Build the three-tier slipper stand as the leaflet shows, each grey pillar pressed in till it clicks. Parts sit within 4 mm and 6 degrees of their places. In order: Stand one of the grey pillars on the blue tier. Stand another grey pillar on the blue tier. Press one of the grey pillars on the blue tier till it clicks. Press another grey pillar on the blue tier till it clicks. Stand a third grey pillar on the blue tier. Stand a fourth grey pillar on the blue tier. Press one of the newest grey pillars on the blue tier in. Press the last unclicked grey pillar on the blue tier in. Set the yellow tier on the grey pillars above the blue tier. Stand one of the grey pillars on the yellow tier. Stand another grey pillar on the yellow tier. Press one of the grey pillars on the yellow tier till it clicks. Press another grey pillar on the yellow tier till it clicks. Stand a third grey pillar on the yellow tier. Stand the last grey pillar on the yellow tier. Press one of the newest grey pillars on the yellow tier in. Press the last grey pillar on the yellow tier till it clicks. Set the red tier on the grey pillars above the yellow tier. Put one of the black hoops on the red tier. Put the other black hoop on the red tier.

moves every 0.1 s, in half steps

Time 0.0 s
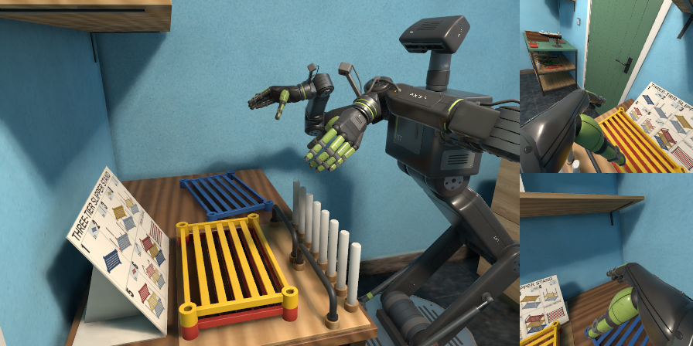C520 R501552561438560450423469556096t515488623i521606624m504606625r487607622l472604602e556579630 L526556450425565510515502599096t515512623i521394624m504394625r487393622l472396602e613538412

R502498501 L502498501
R502494501 L502492501
R502480501e500484500 L502480501e500484500
R503464503e502466501 L501464503e498466499
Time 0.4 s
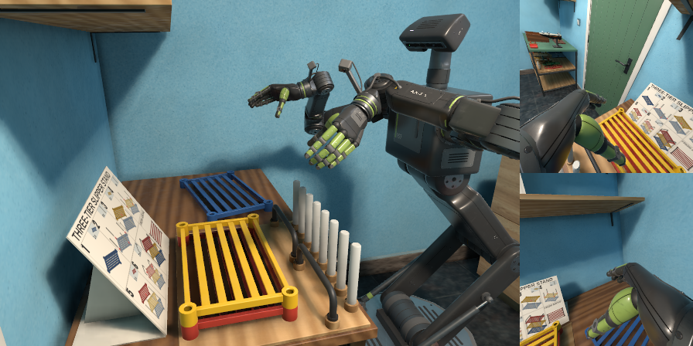C520 R501549561438560450423469556096t515488623i521606624m504606625r487607622l472604602e555577630 L526553450425565510515502599096t515512623i521394624m504394625r487393622l472396602e613537412

R503452503e500454500 L501452503e500454500
R502448501e497454497 L503448503e499454502
R502448501e495454496 L504448501e499456502
R502456501e500460500 L502458501e500462500
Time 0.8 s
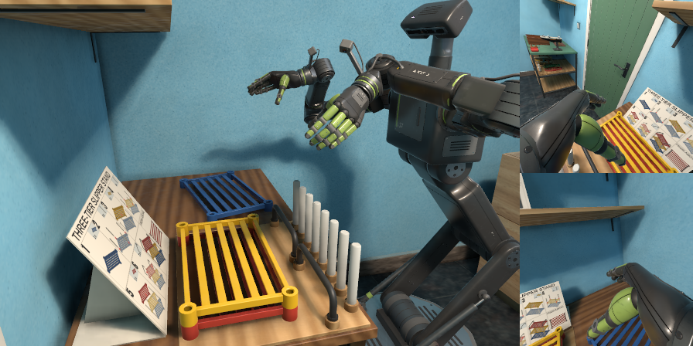C520 R501538561438560450423469556096t515488623i521606624m504606625r487607622l472604602e555567630 L526542450425565510515502599096t515512623i521394624m504394625r487393622l472396602e613527412

R504460501e502462501 L502458501e498462499
R504456501e502458501 L504454501e500458500
R501456503e502458501 L504458501e500456500
R501466503e505464504 L502468501e500460500
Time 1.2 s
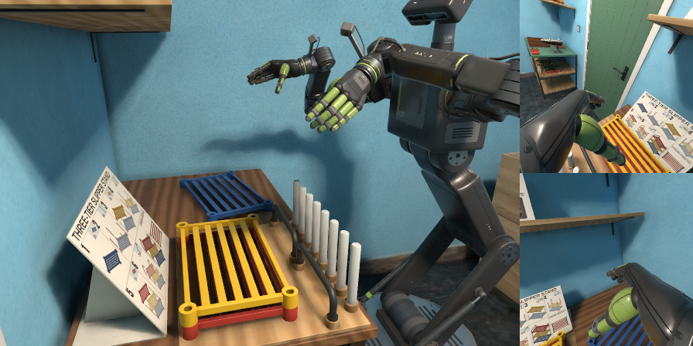C520 R500529561438560450423469556096t515488623i521606624m504606625r487607622l472604602e555558630 L526533450425565510515502599096t515512623i521394624m504394625r487393622l472396602e613518412

R504482501e505480504 L501482503e500476500
hold
hold
hold
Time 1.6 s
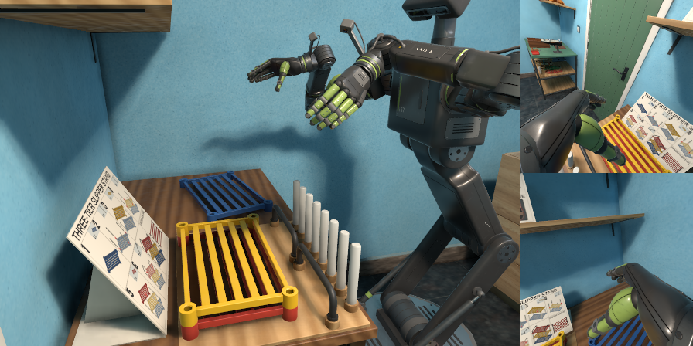C520 R501529561438560450423469556096t515488623i521606624m504606625r487607622l472604602e556556630 L526533450425566510515502599096t515512623i521394624m504394625r487393622l472396602e613515412

hold
hold
Rt500498500i500503499m500501500
Rt500492496i500510495m500506497r500503499l500501499
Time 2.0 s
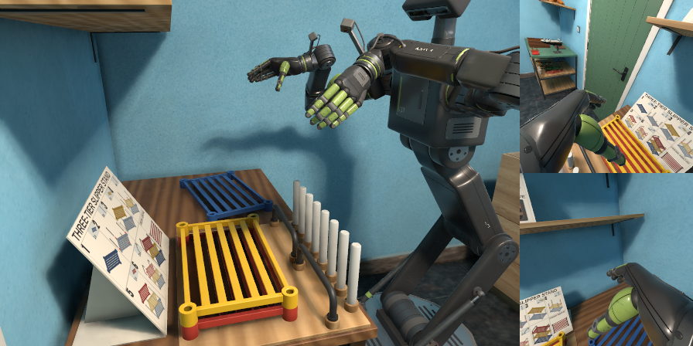C520 R501529561438560450423469556096t515486622i521608624m504607625r487607622l472604602e556556630 L526532450425565510515502599096t515512623i521394624m504394625r487393622l472396602e613515412

Rt499485491i500516490m500513492r500510495l499506496
Rt501481487i500519486m500518487r500516489l498513490
Rt500484488i500514489m500517487r500516488l498516486
Ri500509492m500511491l498514486
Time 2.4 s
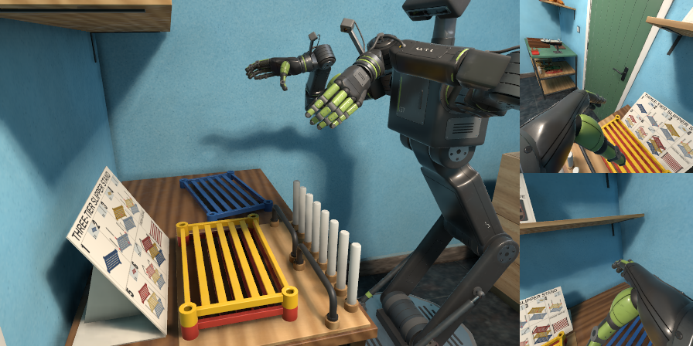C520 R501529561438560450423469556096t515466609i521628610m504627611r487624610l471617592e556556630 L526532450425565510515502599096t515512623i521394624m504394625r487393622l472396602e613515412

R501498503t497496497r500509493l499509490
Rt498499499
Rt500500499r500503497l499504496
B505497503
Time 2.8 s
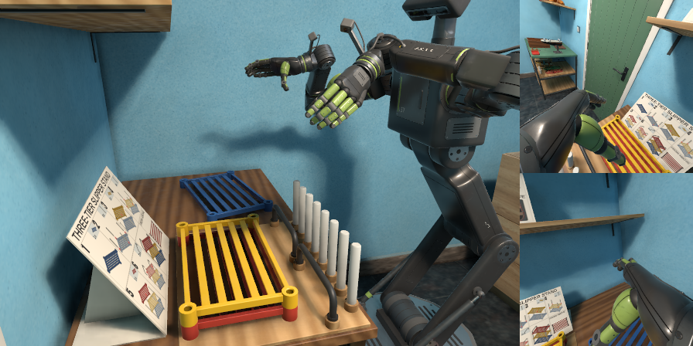C520 R501528561438560450423469556096t514464607i521630607m504630608r487631605l469624585e556556630 L526532450425565510515502599096t515512623i521394624m504394625r487393622l472396602e613515412

Rt502500499 B516491508
R497500503 B529485514
B538480519
B542477521
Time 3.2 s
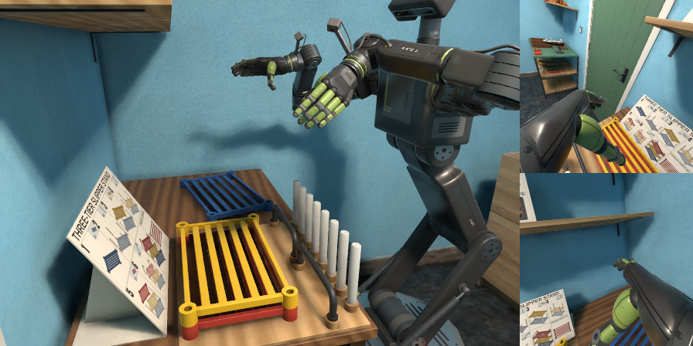C520 R486528559441560447421469553096t515464606i521630607m504630608r487631604l469625583e541556631 L517532449425565506510502599096t515512623i521394624m504394625r487393622l472396602e606515415

B539479519
B530484515
B517491509
hold
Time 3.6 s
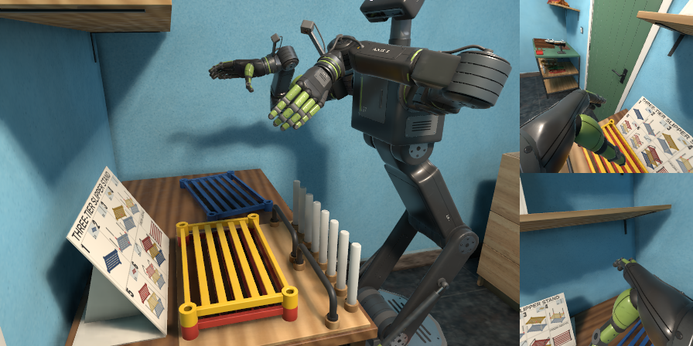C520 R472529558443561444419469550096t515464606i521630607m504630608r487631604l469625583e522555631 L507533450425566503506502600096t515512623i521394624m504394625r487393622l472396602e598515419

hold
hold
hold
hold
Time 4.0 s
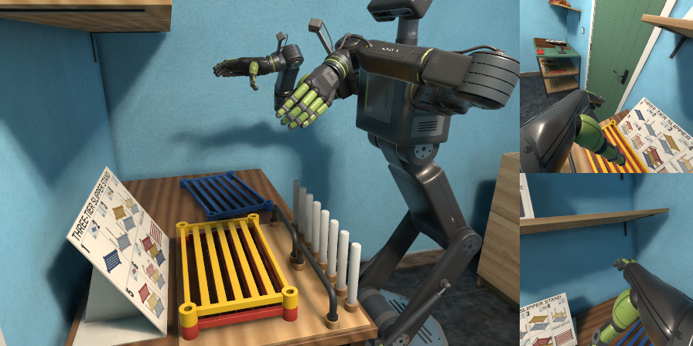C520 R474528557443560445419468550096t515464606i521630607m504630608r487631604l469625583e523555631 L509532449424565503506502600096t515512623i521394624m504394625r487393622l472396602e598515419

hold
hold
hold
hold
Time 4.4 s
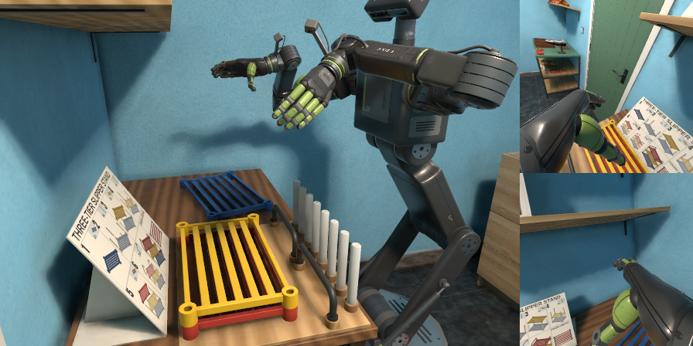C520 R474529557443560445419469550096t515464606i521630607m504630608r487631604l469625583e522556631 L509532449424565503506502600096t515512623i521394624m504394625r487393622l472396602e598515419

hold
E491495
R499500502 E469481
E442465
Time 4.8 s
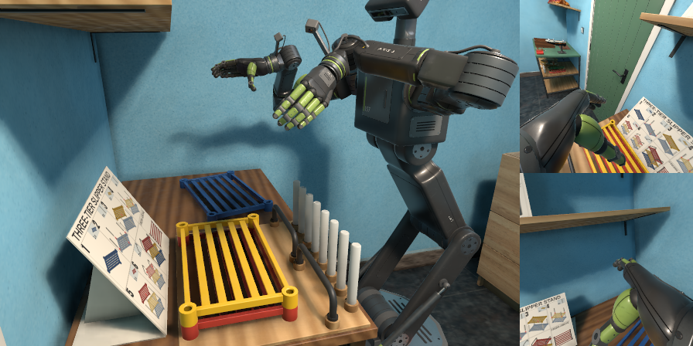C520 R473529557443560445419469550096t515464606i521630607m504630608r487631604l469625583e522556631 L508532449424565503506502600096t515512623i521394624m504394625r487393622l472396602e598515419

E426455
E431459
hold
hold
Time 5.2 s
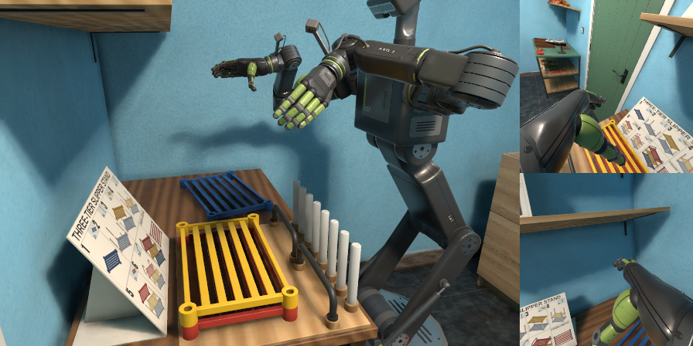C520 R474529557443560445419469550096t515464606i521630607m504630608r487631604l469625583e523556631 L509532449424565503506502600096t515512623i521394624m504394625r487393622l472396602e598515419

hold
hold
hold
hold
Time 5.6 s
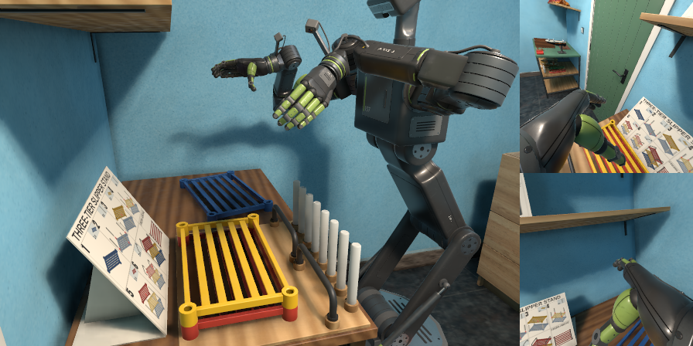C520 R473529557443560445419469550096t515464606i521630607m504630608r487631604l469625583e523556631 L509532449424565503506502600096t515512623i521394624m504394625r487393622l472396602e598515419

hold
L502498502
hold
L499502506500502498500
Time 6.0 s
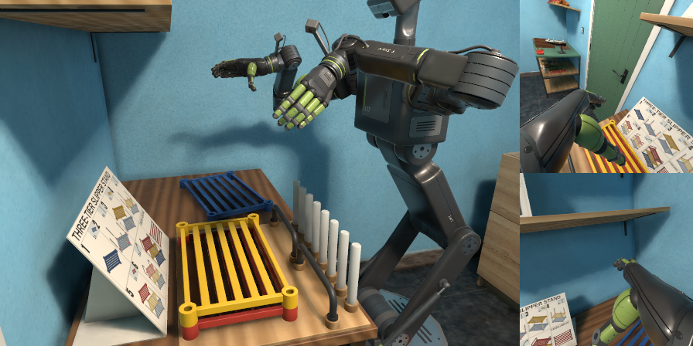C520 R474529557443560445419469550096t515464606i521630607m504630608r487631604l469625583e523556631 L508533449425566503506502600096t515512623i521394624m504394625r487393622l472396602e598515419

L499504510500506496500
L497506514499508494500e492514497
L496510516499510494500e488516501
L494514520501512492500e488516501
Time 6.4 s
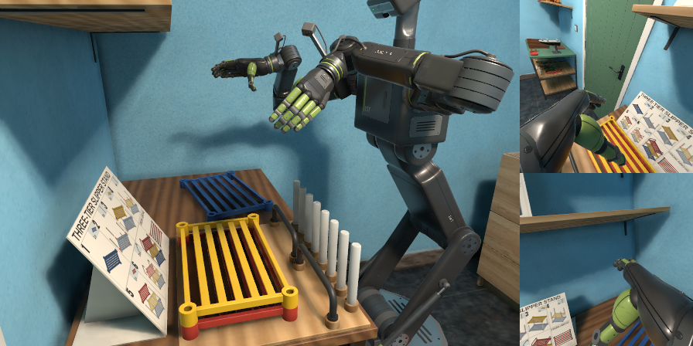C520 R473529557443560445419469550096t515464606i521630607m504630608r487631604l469625583e523556631 L507535452428569508513502599096t515512623i521394624m504394625r487393622l472396602e596517419

L494514522501516490500e488520501
L494518524499518488500e486524501
L493518527501520488500e484526502
L493522531501522488500e482534502
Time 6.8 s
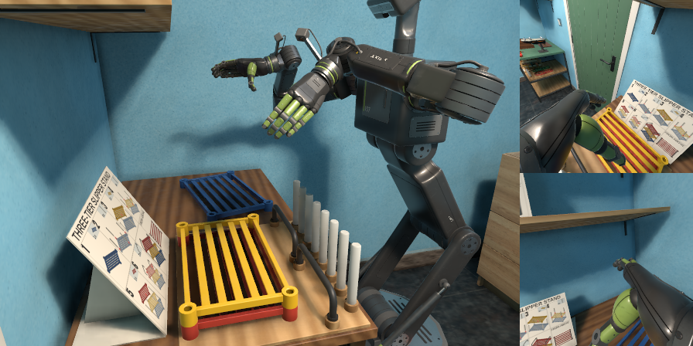C520 R474529557443560445419469550096t515464606i521630607m504630608r487631604l469625583e523556631 L506540458437575518527499596096t515512623i521394624m504394625r487393622l472396602e593522419

L495524532501524488500e484538502
L495524530501526488500e488536503
L495526530503526488500e488542501
L497526530505528488500e489546505
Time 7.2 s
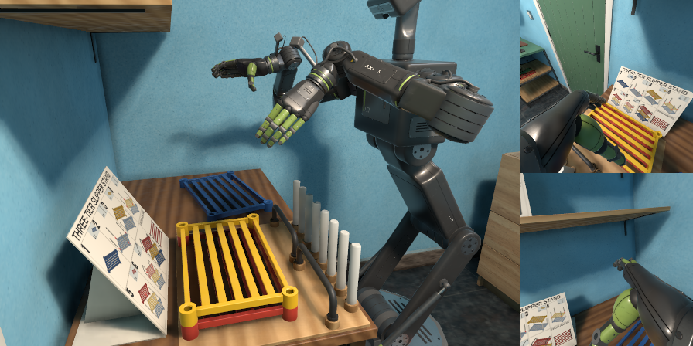C520 R474528557443560445419469550096t515464606i521630607m504630608r487631604l469625583e522556631 L504546465449580531545494589096t515512623i521394624m504394625r487393622l472396602e590530419

L499526526505530488500e491554505
L502530522505530490500e495556508
L502530520505528492500e499558506
L504526517507528495500e503556508
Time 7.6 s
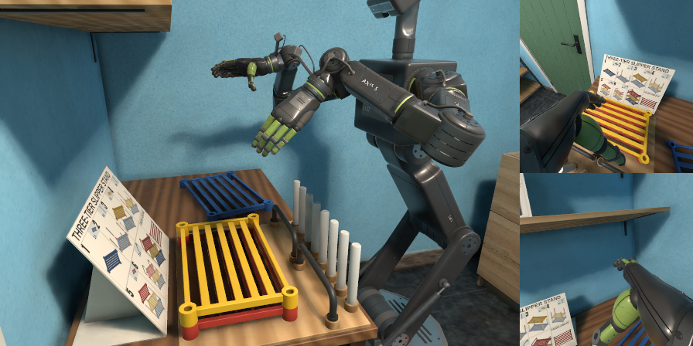C520 R473529557443560445419469550096t515464606i521630607m504630608r487631604l469625583e523555631 L505553470463582544563487577096t515512623i521394624m504394625r487393622l472396602e590542420

L507530511507528495500e509564509
L508530503508528497500e515562509
L510532497508526499500e521562510
L513532489508522501500e525562512
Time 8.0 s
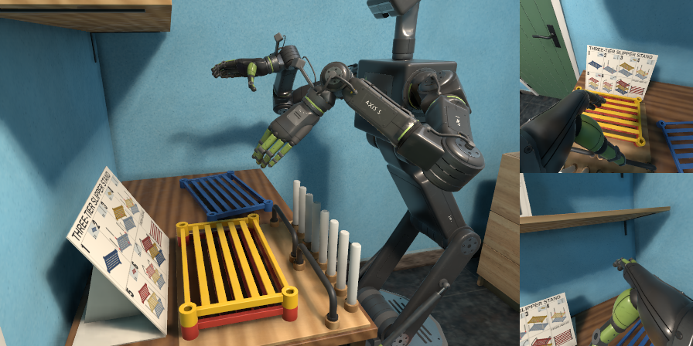C520 R473529557443560445419469550096t515464606i521630607m504630608r487631604l469625583e523556631 L507560470475580555577481562096t515512623i521394624m504394625r487393622l472396602e593555422

L514532481508520503500e529562515
L516534475506518503500e535560515
L521538468506516505500e540556518
L524538462503514506500e547552517
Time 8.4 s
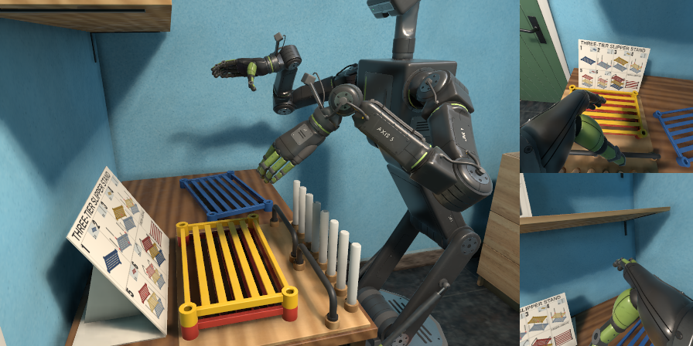C520 R473529557443560444419469550096t515464606i521630607m504630608r487631604l469625583e523556631 L511568464480576562584481550096t515512623i521394624m504394625r487393622l472396602e601568426

L528540457503510506500e548550519
L533540451501508506500e550544519
L537540447499506506500e554538519
L539540446497504506500e557532518
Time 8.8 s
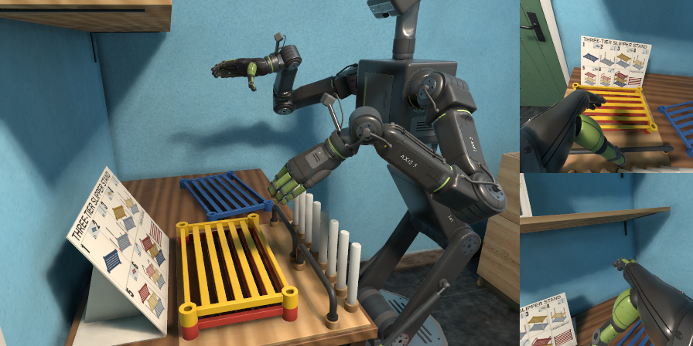C520 R474528557443560444419469550096t515464606i521630607m504630608r487631604l469625583e523556631 L518577453480575563588485545096t515512623i521394624m504394625r487393622l472396602e613578430

L544542442497502506500e559528518
L548540442495500506500e558522520
L550536443493500505500e557516518
L552534443491498505500e555512517
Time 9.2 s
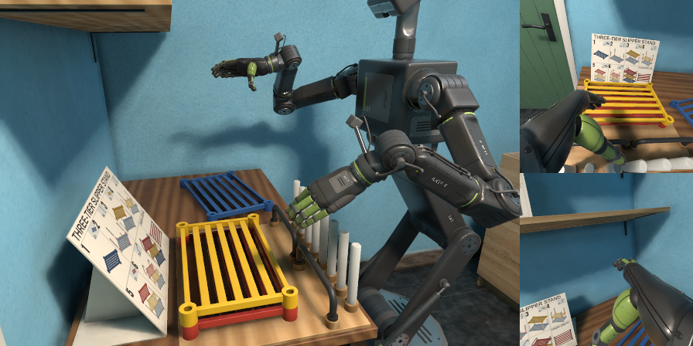C520 R474529557443560444419469550096t515464606i521630607m504630608r487631604l469625583e523556631 L528586439477576561589491546096t515512623i521394624m504394625r487393622l472396602e626583434

L554532445490498503500
L553526449490498501500
L553524453490498501500
L550520457490496501500e545498512
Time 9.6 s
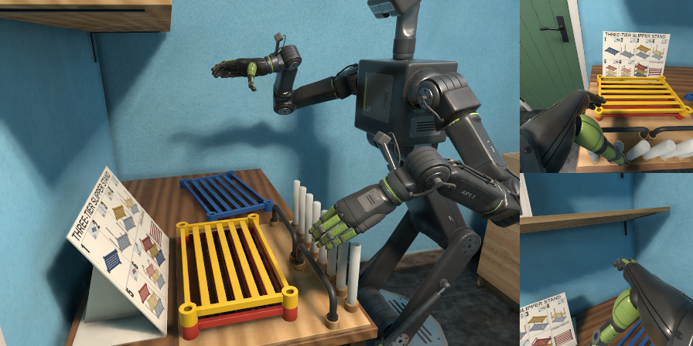C520 R474529557443560445419469550096t515464606i521630607m504630608r487631604l469625583e523556631 L540592428474580554588496548096t515512623i521394624m504394625r487393622l472396602e636585438

L548516460490496501500e541494508
L543514466490498499500e535494507
L537510471490498499500e527494507
L532506477492498499500e524494506
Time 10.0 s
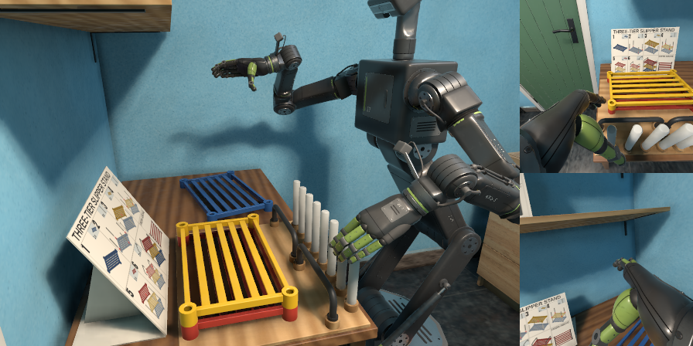C520 R474528557443560445419469550096t515464606i521630607m504630608r487631604l469625583e522556631 L548596420473584548587499550096t515512623i521394624m504394625r487393622l472396602e644584440

L526504482494500499500e518496506
L519502490496500500500e512496503
L513500493
hold
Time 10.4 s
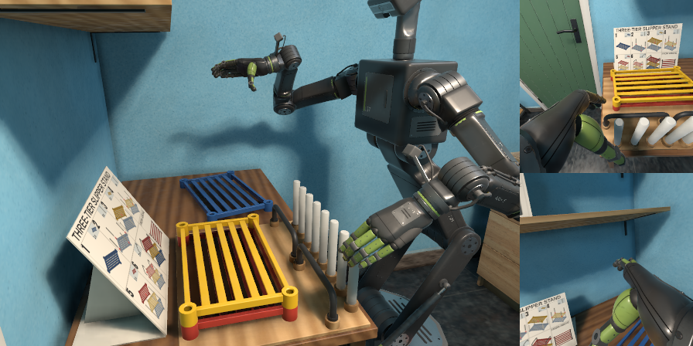C520 R473529557443560445419469550096t515464606i521630607m504630608r487631604l469625583e523556631 L552597417473585546586500550096t515512623i521394624m504394625r487393622l472396602e648583442

hold
hold
hold
hold
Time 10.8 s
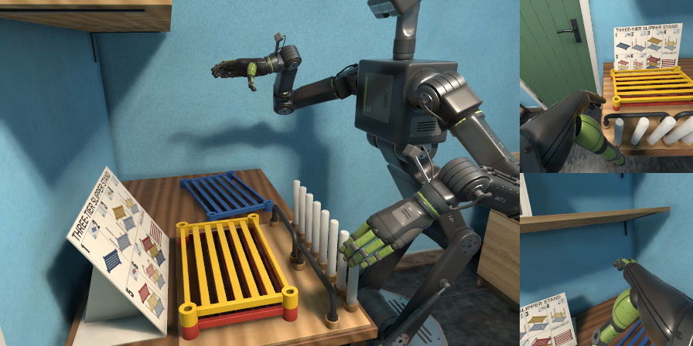C520 R473529557443560445419469550096t515464606i521630607m504630608r487631604l469625583e523556631 L552597417473585546586500550096t515512623i521394624m504394625r487393622l472396602e648583441

L502496504
L502494504
hold
hold
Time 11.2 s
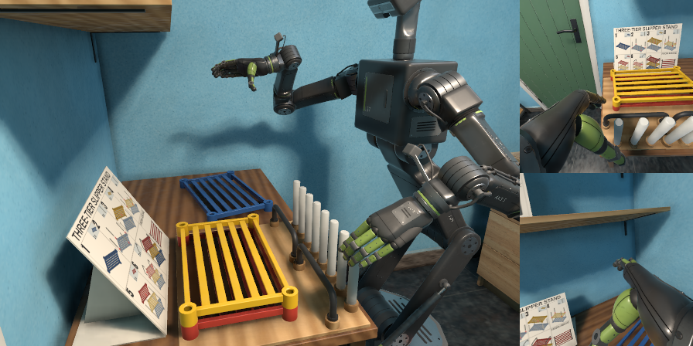C520 R474529557443560445419469550096t515464606i521630607m504630608r487631604l469625583e523556631 L552596417473585546586500550096t515512623i521394624m504394625r487393622l472396602e648583441

R513516495502492498500t500502502i500496503m500497502r500498502l501498502 L504498504498500500500t500498501i500502501m500502500r500502500l500502501
R525534486505484494500t500509509i500486511m500488510r500488510l503491510 Lt500489501i500512501m500512500r500512500l500509505
R536552479507476493500t500512510m500488510 Lm500512500r500512500
R543562476509470491500i500486509m500488509r500488509l502492508 Lt500494500i500504500m500505500r500505500l501507503
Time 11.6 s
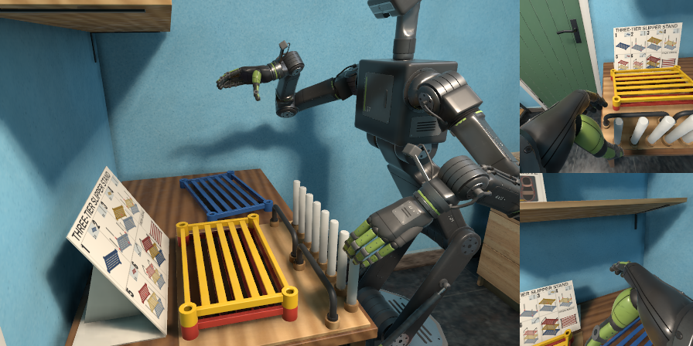C520 R480538553453565440412470537096t515473615i521617618m504619618r487620614l472617592e525559633 L552596418474585545586500550081t515502624i521406625m504405625r488404622l472404607e648583442

R545568472511468491500t500507504i500486508m500487508r500488508l500490508 Lt500498500i500499500r500504500
R545570470511466491500t500505502i500488506m500487506r500488507l500490508e527520529 Lt500491501i500505500m500503500r500503500
R545570470509466489500t500504502i500487504m500487504r500487504l500489508 Lt500497500i500504500
R545570470509468489500t500505503i500489502m500489502r500487502l501490506 Lt500489501i500504501
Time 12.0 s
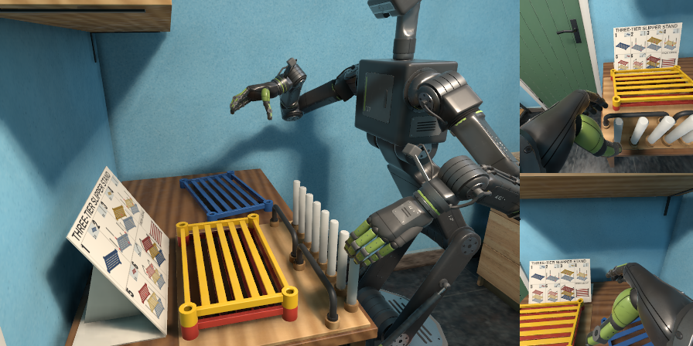C520 R490553546474572436404475512096t515481619i521600625m504603625r487604621l472604602e531564639 L552596418474585545586500550073t515496625i521409626m504407625r488407622l473409609e648583442

R547570468511468491500t500507504m500488500r500487500l501491505 Lt500503500i500499500
R547570468511466491500t500507504i500495500m500495500r500495500l500494503
R545570470509466489500t500511504i500496500m500495500r500496500l500499501
R543570470509468489500t500511502l500497501
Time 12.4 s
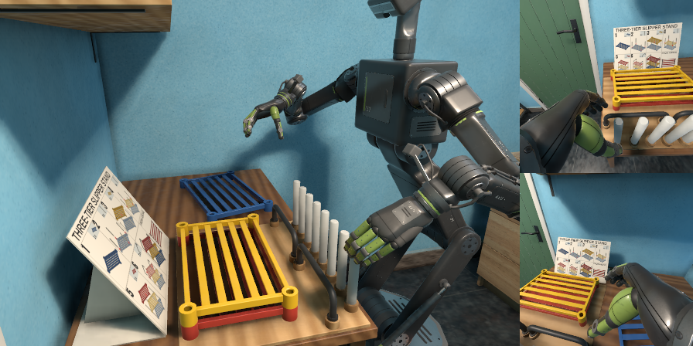C520 R501569539495579438403483485087t515491624i521593626m504594625r487594622l472597606e535569641 L552596418474585545586500550076t515499625i521408626m504408625r488407622l473409609e648583442

R545570468511468491500t500510501m500498500
R545572466511466491500e504510496
R545570468509466491500t500503500
R543568470509468491500t500507501i500496500m500498500l499503499
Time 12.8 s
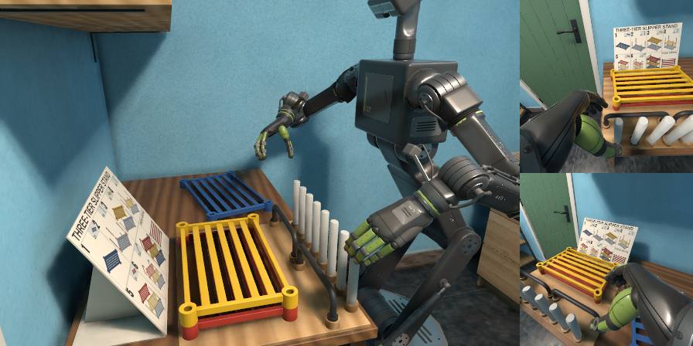C520 R512585532515583446409491460078t515499624i521592626m504592625r487593622l473591608e537572640 L552596418474585545586500550076t515499625i521408626m504408625r488407622l473409609e648583442

R543566470509470491500t500501500i500501500m500500499
R539560472509472491500t500508501i500497501m500498500
R530544481507478493500t500499500i500501500m500501500
R519528488504486496500
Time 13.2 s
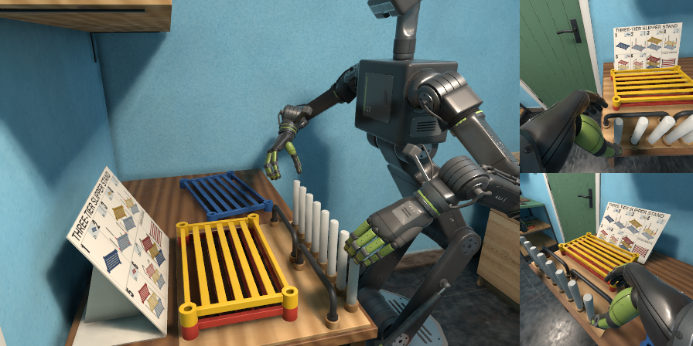C520 R520597526530584455417499444073t515504625i521591626m504592625r487593622l472594608e536575636 L552596418474585545586500550076t515499625i521408626m504408625r488407622l473409609e648583442

R511514495i500502499
hold
hold
R502498502500500500500
